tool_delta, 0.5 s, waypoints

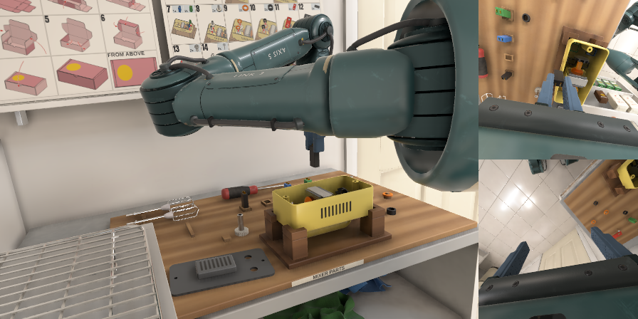R 485 -23 614, 0 100 0, -99 0 16, 110. L 139 145 637, 0 100 0, 35 0 -94, 17. Base. Camera 1213, -2 25 97, 100 9 0

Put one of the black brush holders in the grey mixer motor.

R500500500 L509536557500500500483 B500500500
